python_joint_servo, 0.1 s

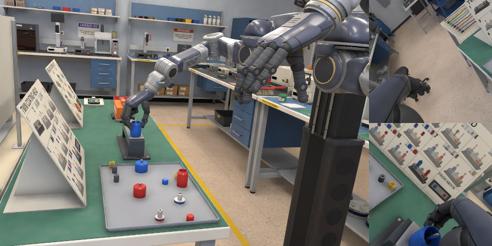R joints 78 92 -109 106 69 -37 29, 478 -318 975, 0 0 -100, 98 18 0, 32, tips 14 23 124, 24 70 125, 6 69 125, -10 43 56, -22 42 51. L joints 94 89 -45 112 94 -97 18, 362 381 1226, 0 0 -100, -100 0 0, 96, tips 15 12 123, 21 -106 124, 4 -106 125, -13 -107 122, -28 -104 102. Torso joints 639. Base. Camera 664 867 1314, -29 -92 -26, -96 28 8
right.servo_j([1.353, 1.606, -1.897, 1.848, 1.197, -0.652, 0.514])
right.gripper.move(0.032)
right.move_thumb(0.014, 0.023, 0.124)
right.move_index(0.024, 0.070, 0.125)
right.move_middle(0.006, 0.069, 0.125)
right.move_ring(-0.010, 0.043, 0.056)
right.move_little(-0.022, 0.042, 0.051)
left.servo_j([1.636, 1.554, -0.787, 1.949, 1.647, -1.692, 0.317])
left.gripper.move(0.096)
left.move_thumb(0.015, 0.012, 0.123)
left.move_index(0.021, -0.106, 0.124)
left.move_middle(0.004, -0.106, 0.125)
left.move_ring(-0.013, -0.107, 0.122)
left.move_little(-0.028, -0.104, 0.102)
torso.move(0.639)
base.move(0.000, 0.000, 0.000)

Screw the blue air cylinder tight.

right.servo_j([1.312, 1.551, -1.860, 1.920, 0.891, -0.889, 1.020])
right.gripper.move(0.017)
right.move_thumb(0.017, 0.047, 0.117)
right.move_index(0.022, 0.059, 0.123)
right.move_middle(0.006, 0.058, 0.122)
right.move_little(-0.021, 0.042, 0.051)
left.servo_j([1.636, 1.557, -0.784, 1.946, 1.651, -1.694, 0.317])
torso.move(0.638)
